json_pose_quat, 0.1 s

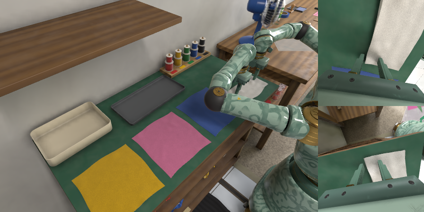R 520 -90 817, -1 -1 -100, -100 -1 1, 40. L 518 90 818, 1 -1 -100, -100 1 -1, 40. Base. Camera 180 906 1480, 53 -49 -69, -68 -73 0
{"right": {"position": [0.520, -0.090, 0.817], "rotation": [0.005, 0.710, -0.705, -0.001], "gripper": 0.040}, "left": {"position": [0.518, 0.090, 0.818], "rotation": [0.003, -0.705, 0.709, -0.006], "gripper": 0.040}, "base": [0.000, 0.000, 0.000]}

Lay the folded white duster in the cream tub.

{"right": {"position": [0.519, -0.090, 0.815]}, "left": {"position": [0.518, 0.090, 0.816]}}
